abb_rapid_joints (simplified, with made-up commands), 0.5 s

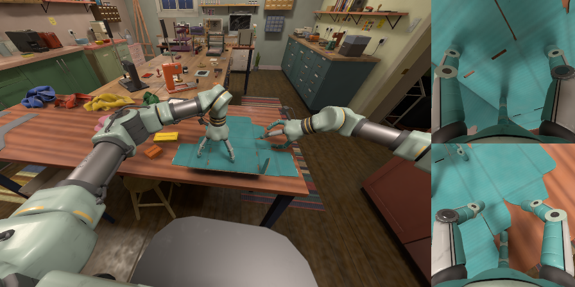R joints 90 47 -97 88 -78 46 -104, 629 -155 49, 36 65 -67, 59 -72 -37, 75, tips 0 -44 147, 38 22 147, -41 26 147. L joints 84 19 -80 85 -138 121 21, 542 66 15, 0 0 -100, 100 -5 0, 142, tips 0 82 146, 71 -41 147, -71 -41 146. Torso joints 284. Base. Camera 107 9 465, 72 11 -68, 14 -99 0
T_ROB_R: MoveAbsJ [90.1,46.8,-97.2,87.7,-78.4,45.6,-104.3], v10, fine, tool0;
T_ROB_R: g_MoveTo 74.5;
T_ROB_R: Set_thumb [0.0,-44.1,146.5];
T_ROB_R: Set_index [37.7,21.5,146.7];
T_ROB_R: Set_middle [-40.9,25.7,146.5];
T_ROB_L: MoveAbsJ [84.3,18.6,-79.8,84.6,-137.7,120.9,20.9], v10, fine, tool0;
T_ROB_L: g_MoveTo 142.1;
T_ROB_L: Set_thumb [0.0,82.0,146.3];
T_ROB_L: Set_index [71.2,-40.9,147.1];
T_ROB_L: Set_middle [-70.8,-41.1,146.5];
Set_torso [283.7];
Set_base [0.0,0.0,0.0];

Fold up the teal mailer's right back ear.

T_ROB_R: MoveAbsJ [93.9,45.2,-97.7,88.8,-79.2,46.8,-100.1], v80, fine, tool0;
T_ROB_R: g_MoveTo 58.6;
T_ROB_R: Set_thumb [0.0,-43.4,145.8];
T_ROB_R: Set_index [38.0,21.6,146.7];
T_ROB_R: Set_middle [-34.3,16.6,146.7];
T_ROB_L: MoveAbsJ [83.3,18.7,-80.0,84.8,-138.1,120.1,21.0], v10, fine, tool0;
T_ROB_L: g_MoveTo 132.9;
T_ROB_L: Set_thumb [0.0,79.0,148.3];
T_ROB_L: Set_index [66.2,-37.9,148.2];
T_ROB_L: Set_middle [-66.9,-41.9,147.1];
Set_torso [285.7];
Set_base [0.1,0.1,0.0];
